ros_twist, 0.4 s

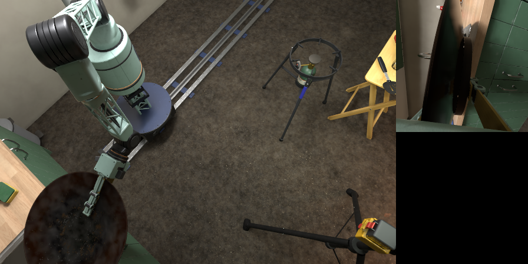R -492 -760 962, -89 -39 -24, 22 10 -97, 18. Base. Camera -124 -1192 1981, 18 37 -91, 78 -61 -10

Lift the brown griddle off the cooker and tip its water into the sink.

twist: {linear: {x: 0.000, y: 0.000, z: 0.000}, angular: {x: 0.00, y: 0.00, z: 0.00}}
gripper: {position: 0.000}
cmd_vel: {linear: {x: 0.000, y: 0.000}, angular: {z: 0.000}}
